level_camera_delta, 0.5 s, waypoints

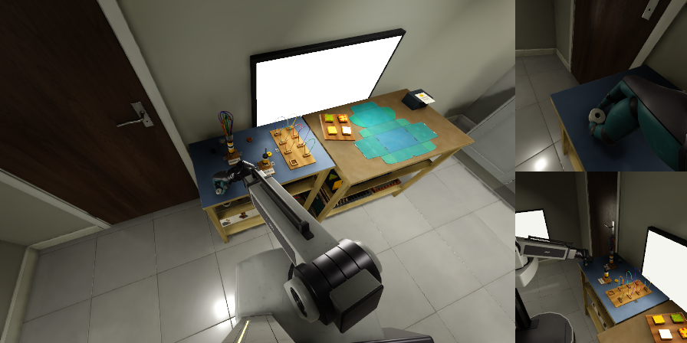R -193 866 457, -21 94 -28, -81 0 59, 9, tips 16 25 122, 16 65 123, 6 33 81, -8 30 73, -16 31 64. Base. Camera 892, 0 84 55, 100 0 0

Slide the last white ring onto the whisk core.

R570426566500527500491t500509498i501492499m500499493r500498493l500500495 B500500500
